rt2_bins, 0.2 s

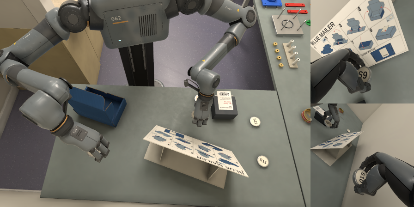R 549 -223 380, 19 -12 -97, 52 85 0, 49, tips 16 14 124, 26 79 124, 6 80 124, -15 73 121. L 439 213 155, -13 7 -99, -94 31 15, 49, tips 16 -10 123, 26 -75 125, 6 -76 124, -15 -69 121. Base. Camera 720 -42 1020, -41 8 -91, 21 98 -1

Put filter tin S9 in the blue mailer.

0 128 127 128 128 128 128 164 128 128 128 128 128 128 128 128 128 128 128 128 128 128 128 128 128 128 164 128 128 128 128 128 128 128 128 128 128 128 128 99 129 108
